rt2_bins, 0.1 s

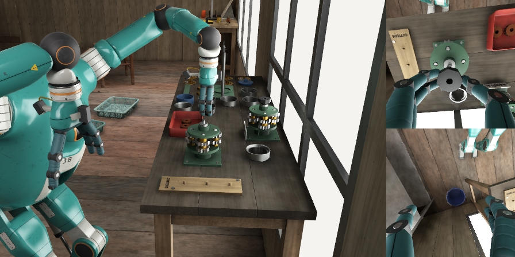R 387 -299 247, 1 1 -100, 0 100 1, 126, tips 0 -75 146, 12 74 147, -12 74 147. L 503 258 186, 1 0 -100, -13 99 0, 38, tips 0 27 145, 12 -28 146, -12 -27 146. Base. Camera 841 -865 633, -30 86 -41, 94 33 1

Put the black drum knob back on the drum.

0 128 128 128 128 128 128 0 128 128 128 128 128 128 128 128 128 125 126 126 128 128 130 209 128 128 128 128 128 128 128 128 128 128 128 128
